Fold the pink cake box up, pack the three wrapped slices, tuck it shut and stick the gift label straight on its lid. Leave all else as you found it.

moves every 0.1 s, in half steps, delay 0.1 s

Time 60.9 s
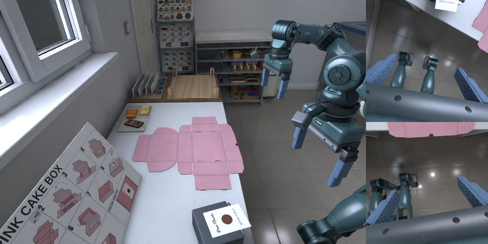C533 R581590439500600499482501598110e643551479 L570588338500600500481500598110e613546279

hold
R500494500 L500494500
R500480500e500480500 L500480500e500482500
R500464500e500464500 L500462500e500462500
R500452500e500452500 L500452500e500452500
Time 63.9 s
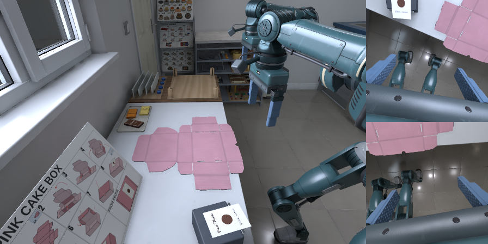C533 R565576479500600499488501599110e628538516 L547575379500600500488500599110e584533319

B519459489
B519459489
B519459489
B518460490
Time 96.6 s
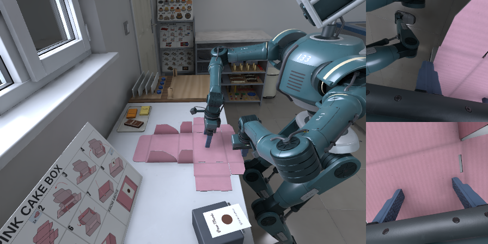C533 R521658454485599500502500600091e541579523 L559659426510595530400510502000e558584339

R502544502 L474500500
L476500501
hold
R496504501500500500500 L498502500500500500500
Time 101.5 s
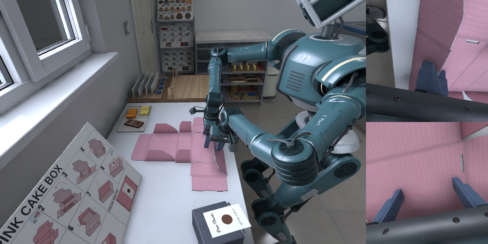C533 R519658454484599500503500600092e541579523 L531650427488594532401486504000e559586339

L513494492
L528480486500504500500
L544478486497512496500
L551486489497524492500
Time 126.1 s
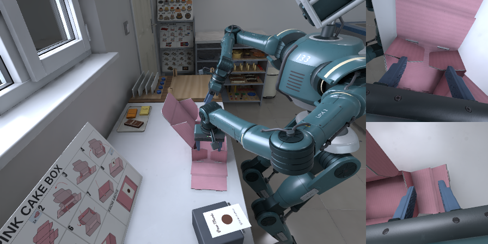C533 R523628491462593497508506600042e563561560 L520643418502596527400500510073e556579340

R535528596488496489500
R525554577487496494500
R510574555488496498500
R501574522492496499500
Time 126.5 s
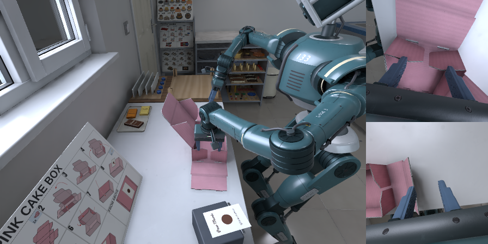C533 R530638510468594486504516599042e590567576 L520643418502596527400500510073e556579340

R499560496494498501500
R498534488
hold
hold
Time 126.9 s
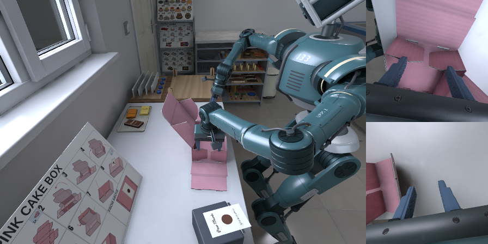C533 R530646510468593483503519598042e589569576 L520643418502596527400500510073e556579340

hold
R496510468494498499500
R492520441490496499500
R491524437488496500500e453510480
R493518448486496502500e468506484
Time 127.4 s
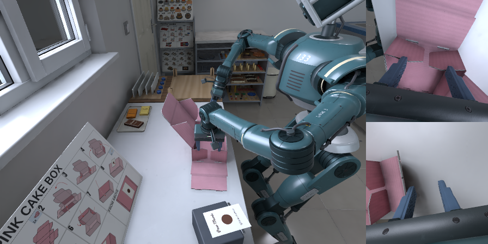C533 R529648502469592479502523597042e582570573 L520643418502596527400500510073e556579340

R493498452478492503500
R493480450472490502500
R493472448470490502500
R492474443468490502500
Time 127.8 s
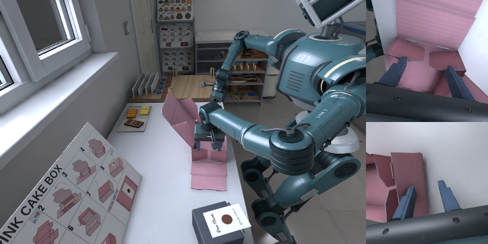C533 R528647492469587462497539592042e581571573 L520643418502596527400500510073e556579340

R491482437466490503500
R491492433468490504500
R496498426485492506500
R501504421505498505500
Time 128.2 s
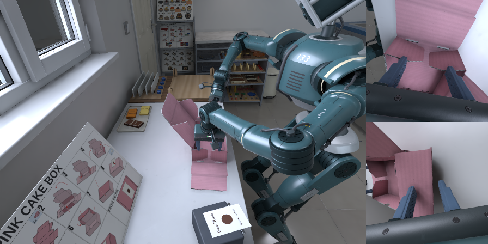C533 R526643480469576442489558581042e577573570 L520643419502596527400500510072e556579340

R495516434531510508500e417526439
R482524460552522513500e399518415
R469532482563528520500e395520393 L505526495
R463536497564530524500
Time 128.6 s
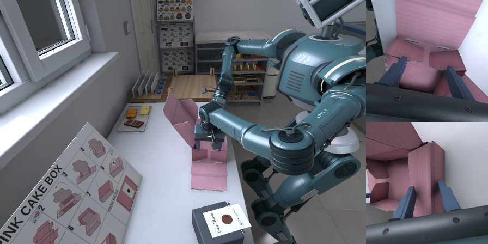C533 R526645469462584460492540591043e563576560 L520643419502596527400500510073e556579340

R464540505554528525500
R469538506540524525500
R480526503523514517500
hold
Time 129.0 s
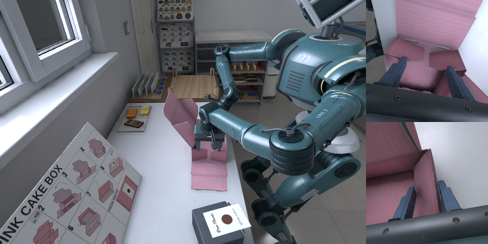C533 R519653468444583502507503600043e548582539 L520643419502596527400500510073e556579340

R496502503
hold
R496502503500500500466
R497502508
R498502516
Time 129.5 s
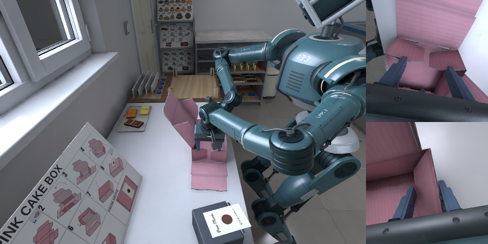C533 R518654469442581506509500600043e547584536 L520643419502596527400500510073e556579340

R499502520
R499502520
R499502520
R498502518
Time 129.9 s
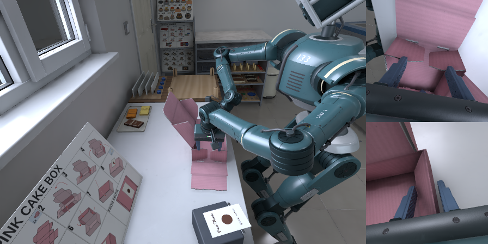C533 R519654471442581505509501600031e548583539 L520643419502596528400500510072e556579340

R498506512
R497510505
R498518498
R498528498
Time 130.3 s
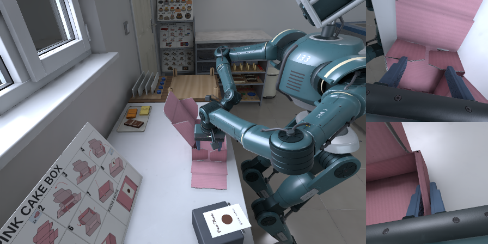C533 R519654474442581506510500599012e549583540 L520643419502596527400500510072e556579340

R498536498
R497540496
R497540496
hold
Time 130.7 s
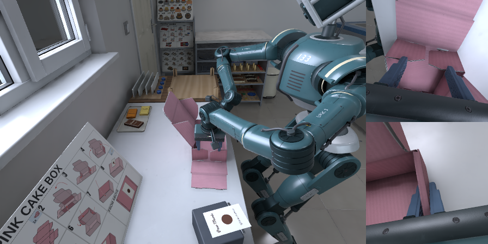C533 R519655474442581506511500599011e549584540 L520643419502596527400500510072e556579340

hold
R497524496
R498514498
R496502501
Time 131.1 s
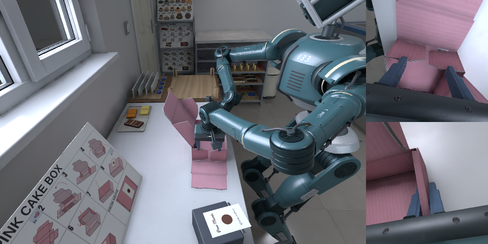C533 R519656474443582506511500599010e549584540 L520643419502596527400500510073e556579340

R496492501
R496490501
R496492503
R496500503
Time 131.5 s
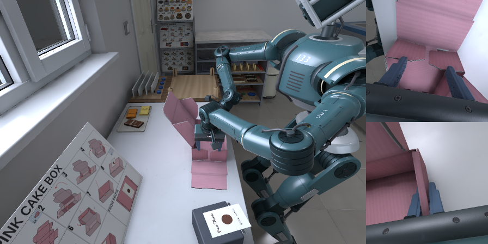C533 R519654474443582506510499599009e549583541 L520643418502596528400500510072e556579340

R497508505
R497516505
R499522504
R499532504
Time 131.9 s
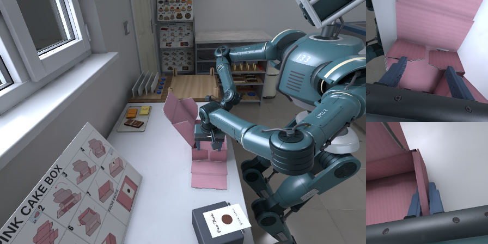C533 R519655474442581506510500600009e549583541 L520643419502596527400500510073e556579340

R499540504
R499540506
hold
hold
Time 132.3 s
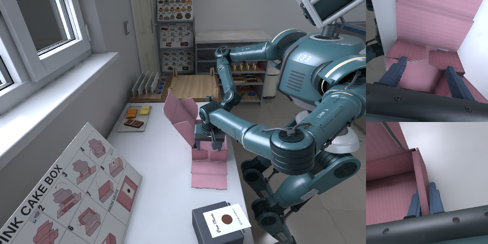C533 R519656474443582505510500599010e550584541 L520643419502596527400500510072e556579340

hold
R498532502500498502500 L502512498498500498460
R498528500500498500500 L498494498500500500460
R498526500 L496472501502500500460
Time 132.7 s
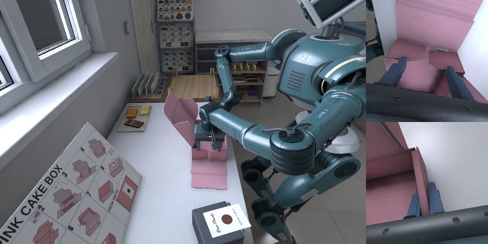C533 R519656474444583505510500599010e550584541 L520643418503596527400500510065e556579340

R496524501 L494454499500504502460
L496466488495522507460
L498488474490542516460
L497500460485562524467
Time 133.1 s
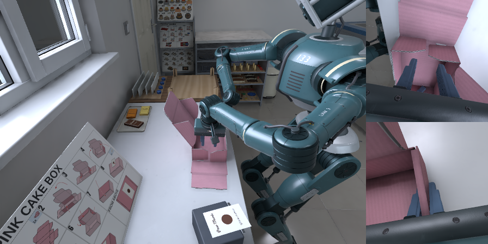C533 R519656474445583505510500600010e550584541 L520636417502597526402496520029e557576339

L495500452482578529500
L495498448480586531500
L495498448480586531500e524478472
L495498448480586533500
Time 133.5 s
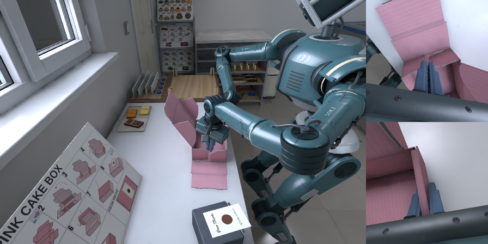C533 R519656474445583505510500600010e550583541 L520635407492599514430484570000e561573334

L495500450480586533500
L494504444478584531500
L491510435478580529500
L489528419479558521500
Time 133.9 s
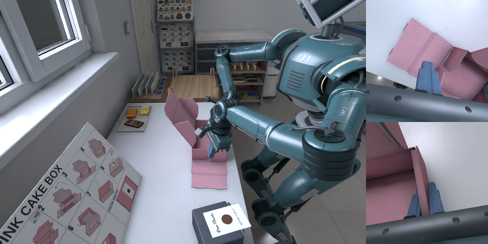C533 R519656474445583505510500600010e550583541 L519635395476597509487487598000e571571325

L490550411482532513500
L492570424487514506500
L495576448492502501500
L496570474496498501500
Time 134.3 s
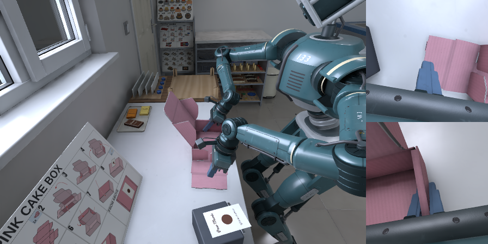C533 R519656474445583505510500600010e550583541 L518646379469595505510498599000e579574321

L497556492
L498540502
L499528504
L498524502e491502505
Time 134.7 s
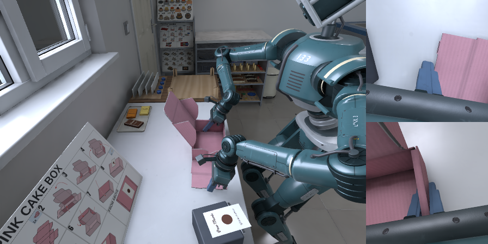C533 R519656474445583505510500600010e550583541 L517656377469595503509500600000e578577321

L498520502
L499512510
L500510518
L501510522
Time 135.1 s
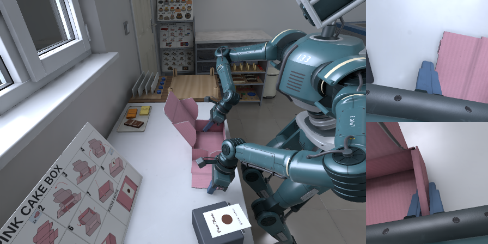C533 R519656474445583505510500600010e550584541 L517659377468595502508500600000e576578322

L501512522
hold
hold
hold
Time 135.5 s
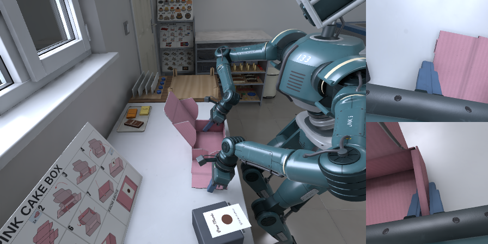C533 R519656474445583505510500600010e550584541 L518659379468595501508501600000e575578323

L500506512
L500498514504502497500
L498486514508502497500
L498474516512504498500
L499466520516506500500
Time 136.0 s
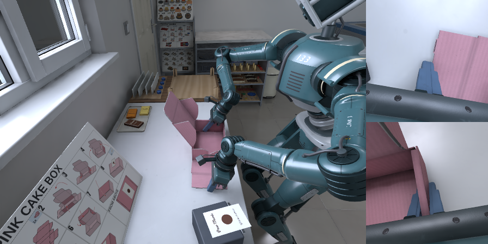C533 R519656474445583505510500600010e550584541 L518657379470595503509499600000e576577322

L499466524518508500500
L500466532520508497500
L501468536520506497500
L502474544518506498500
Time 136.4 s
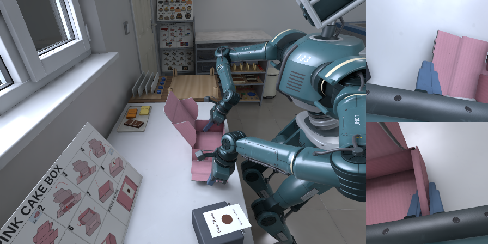C533 R519656474445583505510500600010e550584541 L518651382470595513512490599000e579575321

L503482550514504498500
L504492556
L504504556502502500500
L501502534
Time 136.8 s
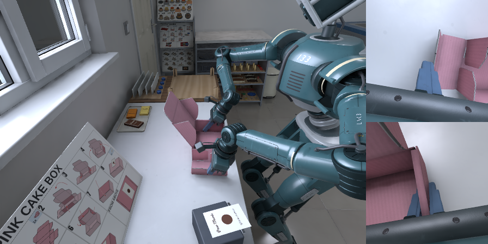C533 R519656474445583505510500600010e550584541 L518646392472593522514482597000e575575323

L500500514500500500500
hold
hold
L499520490504502499540
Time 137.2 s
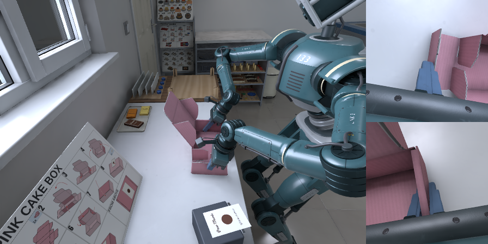C533 R519656474445583505510500600010e550584541 L519645394471593521514483597000e574575323

L497536478508502499540
L495546478510504497538
L494538489512504498500
L496520503514504498500
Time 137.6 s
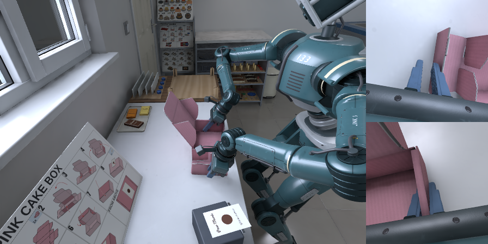C533 R519656474445583505510500600010e550584541 L518652391472592527516477596026e578577321

L496486515516506498500
L498466529520508497500
L499462536522508499500
L500466546526508498500e498492500
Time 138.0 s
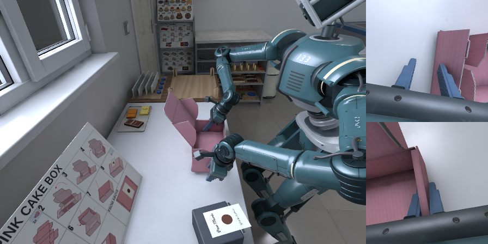C533 R519656474445583505510500600010e550584541 L518650393475589537519467592041e579577321

L500470559530508496500
L501478566534510495500
L501490568532510498500
L508498574519506503500
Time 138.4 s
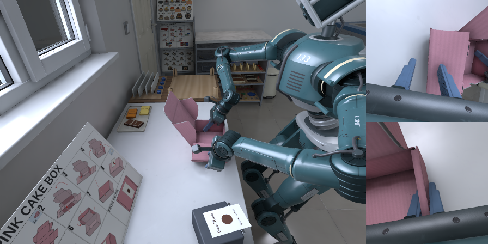C533 R519656474445583505510500600010e550584541 L519643404479580556524448582041e578577321

L515506579499500508500
L511516563477492511500
L501522538461486513500
L487526520454482518500
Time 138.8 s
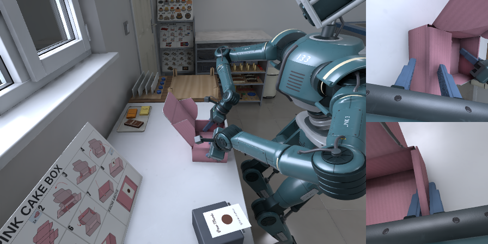C533 R519656474445583505509500600010e550583541 L521644419474579555527451583042e568579328

L475534511447476525500
L467538507446470532500
L464540503456470534500
L468536500470478530500
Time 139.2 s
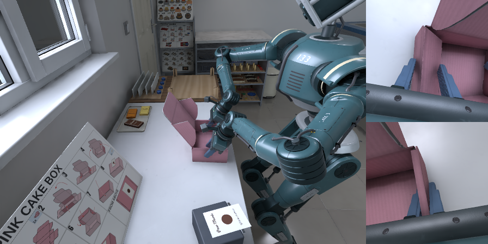C533 R519656474445583505509500600010e550583541 L516650421452586518516488598042e556585343

L480522499484488518500
L492508499
hold
L496502499498500500500
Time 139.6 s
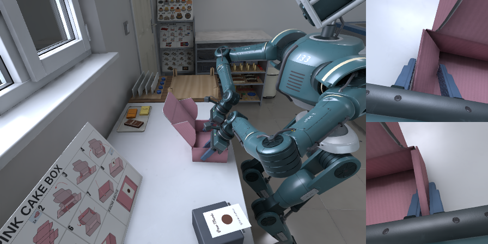C533 R519656474445583505509500600010e550583541 L513653421442581506509499600042e553588347

hold
hold
L497504492500500500466
L496504484
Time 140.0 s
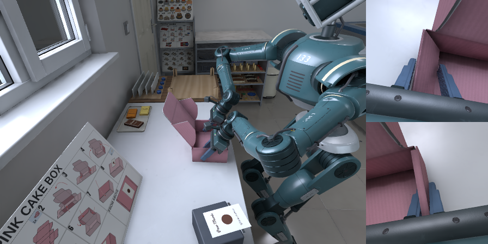C533 R519656474445583505509500600010e550583541 L513653421442581506509500600041e553588347

L495504480
L495500480
L496500484
L496502486
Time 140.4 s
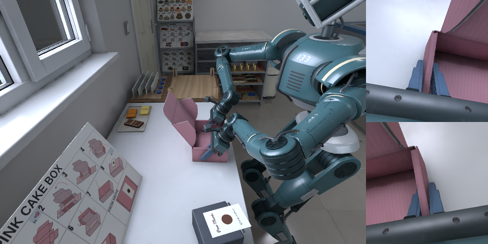C533 R519656473445583505509501600010e550583541 L513654418441581506509499600011e555588344

L496508488
L496512488
L497518490
L497528490
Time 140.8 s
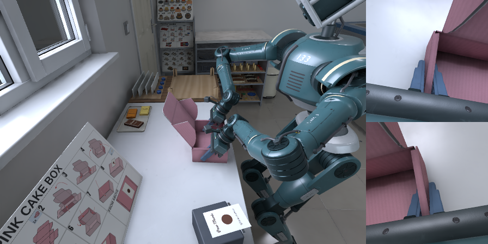C533 R519656473445583504509501600010e549584541 L513654418441580506509499600010e556588344

L497536490
L497540490
L497540490
hold
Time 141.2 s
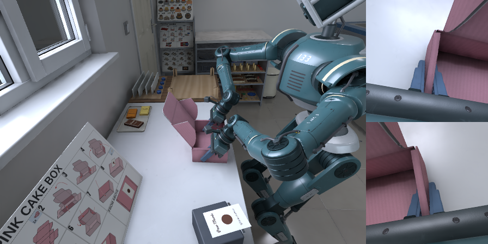C533 R519656473445583504509501600010e549583541 L513655417441580505508500600009e555589345

hold
hold
R498512502500500502500 L497516496
R496500501500498500500 L498500498500498500500
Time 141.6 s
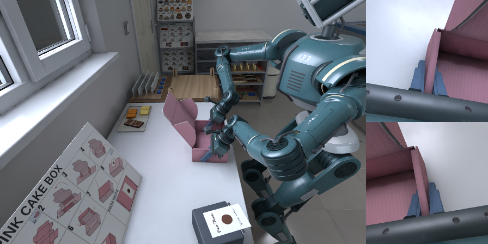C533 R519656473445583504509501600010e549584541 L513656417441581505508500600009e555589345

R485498496500490500500 L503498494500490502500e496496503
R475498493500482502500 L509496491500484502500
R483498496501486504500 L509498495500488502500
hold
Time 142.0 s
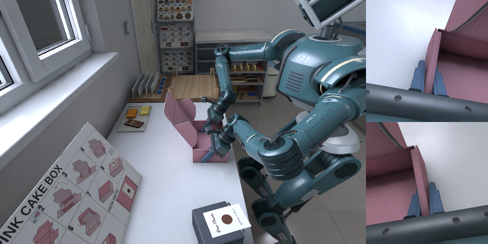C533 R516656472446584500500500600010e550582542 L514655416441580499499500600009e554589346

R498500500
L502502500
B500499501
B504495509
B511487522
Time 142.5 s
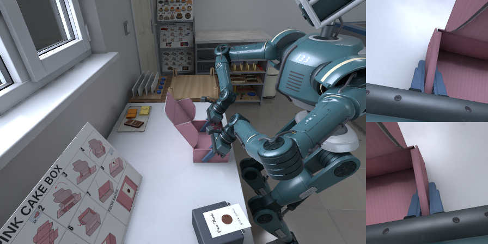C533 R515656472445584499499500600010e548582542 L514655416440580499498500600009e555589346

B517480533
B519478536
B515482530
B508490517
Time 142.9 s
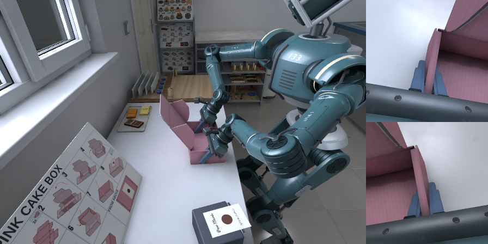C533 R506656469446584494490500599010e533581542 L510655413441580493489500599009e557589347

hold
B500500500
B501500501
B502498504
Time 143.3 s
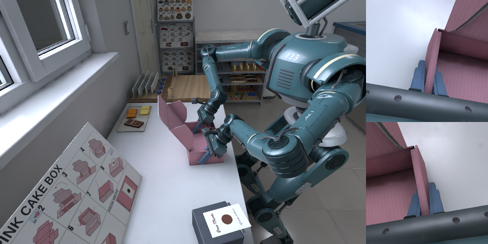C533 R505656469446584494489500599010e531581542 L510655413441580492487500599009e558589348

B503497506
B503496507
B504495507
B504495508
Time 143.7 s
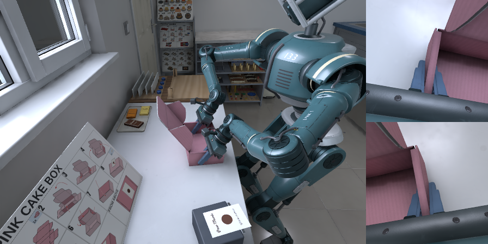C533 R503656468446584493487500599010e528581542 L510655412441580491486500599009e558589348

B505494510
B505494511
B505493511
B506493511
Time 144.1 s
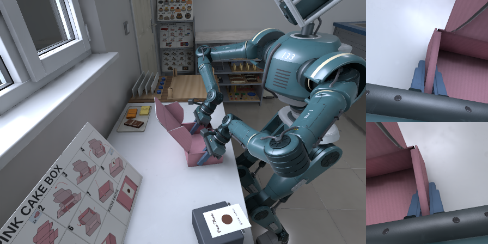C533 R501656467446584491484500599010e524581541 L509655411442580490483500599009e559589348

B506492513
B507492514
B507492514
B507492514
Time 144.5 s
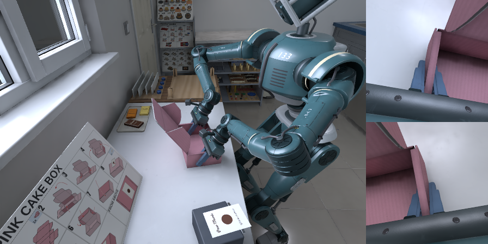C533 R497656465446584489480500598010e516581540 L507655410442581487479500598009e560589349

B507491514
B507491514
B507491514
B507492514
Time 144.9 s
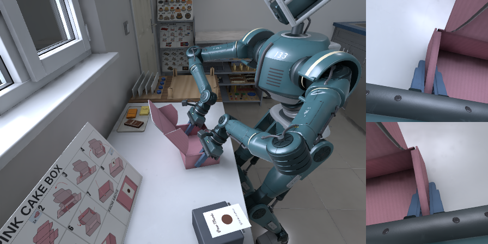C533 R493656463447584487476500597010e510581539 L506655409443581485475500597009e561589350

B507492514
B507492514
B506492514
B506492513
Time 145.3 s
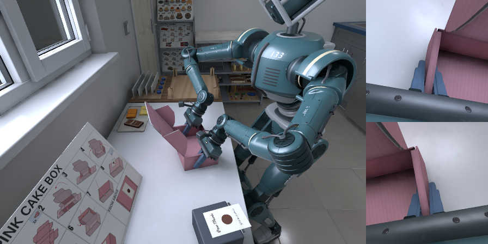C533 R490656461447584485472500596010e503581538 L504655407444581483471500596009e562589351

B506492512
B506493511
B505494511
B505494510
